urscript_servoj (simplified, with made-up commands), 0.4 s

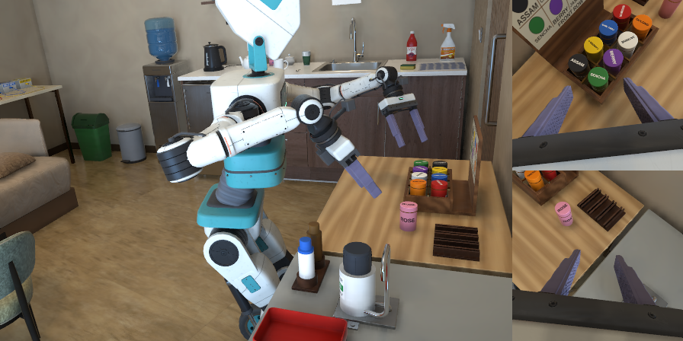R joints 95 111 -77 132 -81 69 2, 371 -395 1010, 54 20 -82, 34 -94 0, 60. L joints 66 41 -51 92 -99 79 -16, 576 137 953, 29 -48 -83, -85 -53 0, 90. Torso joints 324. Base. Camera 262 -1450 1459, -14 93 -35, 99 12 -8
right: servoj([1.6510, 1.9442, -1.3394, 2.3100, -1.4050, 1.2018, 0.0392])
right: rq_move(135)
left: servoj([1.1501, 0.7149, -0.8934, 1.6144, -1.7261, 1.3831, -0.2712])
left: rq_move(76)
set_torso([0.324])
set_base([0.000, 0.000, 0.0000])

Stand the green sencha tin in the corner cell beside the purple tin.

left: servoj([1.1540, 0.8782, -0.8112, 1.7195, -1.6035, 1.4579, -0.2948])
set_base([0.000, 0.000, 0.0001])
